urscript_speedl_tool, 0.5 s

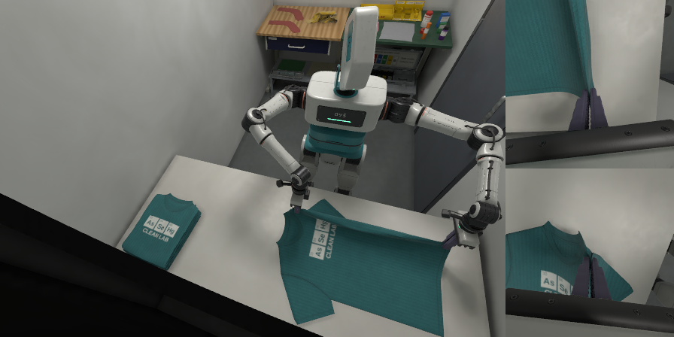R 88 1103 536, -3 100 -8, 32 9 94, 5. L 672 1103 344, -2 100 -8, 31 9 95, 4. Base. Camera 1218, -9 81 58, 99 11 0

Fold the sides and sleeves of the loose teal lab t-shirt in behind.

speedl(in_tool([0.019, -0.006, -0.151, 0.21, 0.00, 0.00]), a=5) # right
rq_move(252) # right
speedl(in_tool([0.017, -0.014, -0.151, 0.21, 0.01, 0.01]), a=5) # left
rq_move(252) # left
set_base([0.000, 0.000, 0.000])
